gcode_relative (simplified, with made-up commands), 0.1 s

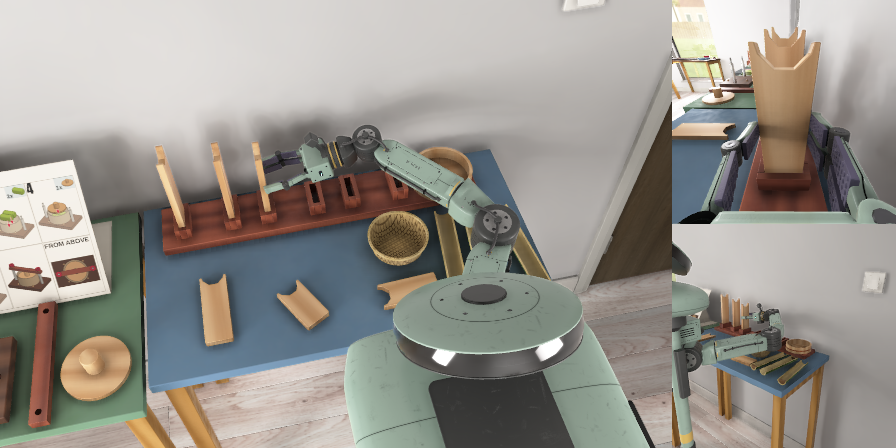R 821 249 146, 0 98 -21, 100 0 0, 61. Base. Camera -281 249 1341, 61 -8 -79, -19 -98 -5

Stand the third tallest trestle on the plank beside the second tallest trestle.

G91 G1 X-0.4 Y-0.2 Z-2.1 A0.0 B0.0 C0.0 S51.1
